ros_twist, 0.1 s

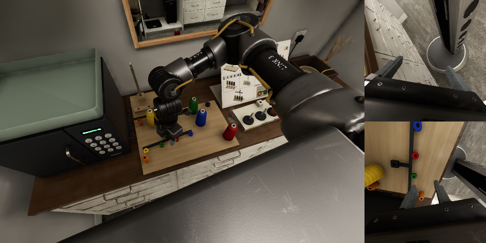R 406 -79 1034, -4 8 -100, -92 -40 0, 44. L 123 202 910, -9 -66 -75, -57 65 -51, 110. Base. Head -22 57. Camera 115 -26 1620, 50 -20 -84, -37 -93 0

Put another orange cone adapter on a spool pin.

right_twist: {linear: {x: -0.016, y: 0.221, z: -0.073}, angular: {x: 0.12, y: 0.08, z: 0.62}}
right_gripper: {position: 0.044}
left_twist: {linear: {x: 0.000, y: 0.000, z: 0.000}, angular: {x: 0.00, y: 0.00, z: 0.00}}
left_gripper: {position: 0.110}
cmd_vel: {linear: {x: 0.000, y: 0.000}, angular: {z: 0.00}}
head: {pan: 0.00, tilt: 0.00}
